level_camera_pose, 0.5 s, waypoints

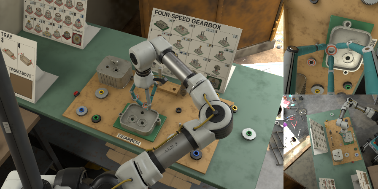R -54 1076 844, 0 100 1, -72 1 -70, 29, tips 0 -18 199, 19 12 199, -19 12 199. Base. Camera 1157, -5 77 64, 100 7 0
R487769461500600501428501430029t500500500i500500500m500500500 B500500500

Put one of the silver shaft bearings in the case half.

R481773445499600500454499411014t500511496i485490494m516490494
